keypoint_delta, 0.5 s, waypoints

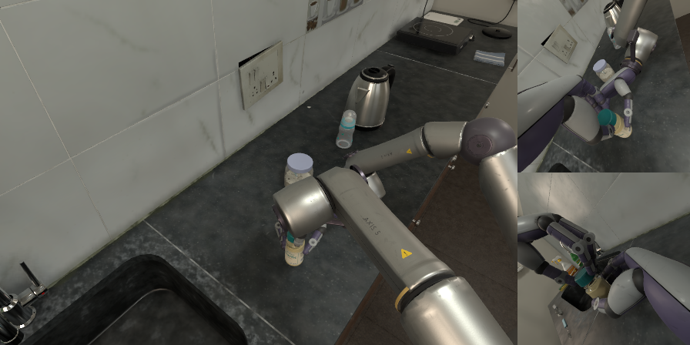R 84 650 447, -39 21 -89, -92 0 40, 35, tips 17 25 137, 25 76 138, 6 77 138, -14 75 134. L 84 594 443, 0 100 1, -3 1 -100, 31, tips 16 -28 136, 25 -75 138, 6 -75 138, -14 -71 134. Camera 1618, 0 69 73, 100 0 0

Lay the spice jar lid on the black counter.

R525499485436500526472499529t503540485i498475492m500485494r500496499 L499499500521500519478501476t505466488i498521493m500514495r500502500
